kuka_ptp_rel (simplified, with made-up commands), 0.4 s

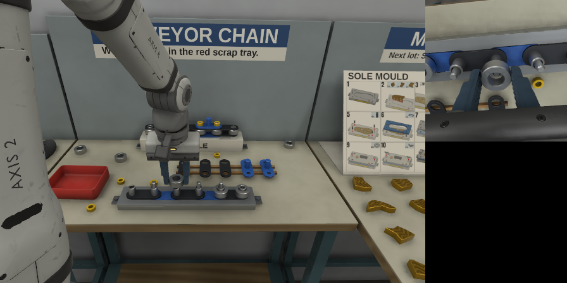R joints 17 6 132 3 37 -20, 423 -104 68, 10 0 -99, -2 100 0, 35. Torso joints 422. Camera -73 -183 457, 87 -1 -50, 0 -100 2

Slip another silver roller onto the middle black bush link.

PTP_REL {A1 0.03, A2 3.30, A3 1.65, A4 0.41, A5 -4.93, A6 -0.52}
GRIP(31.9)
